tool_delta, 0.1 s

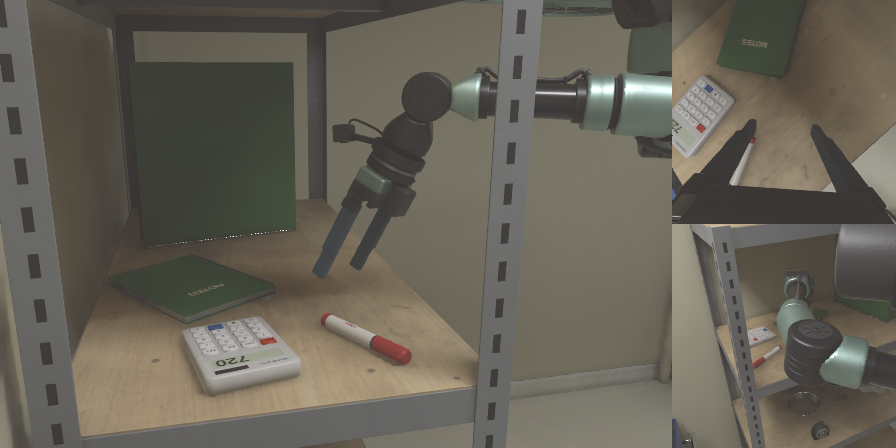R 7 256 754, -43 90 10, 54 17 82, 80. Camera 315, 0 26 97, 100 0 0

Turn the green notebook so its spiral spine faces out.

R540475530503508474500
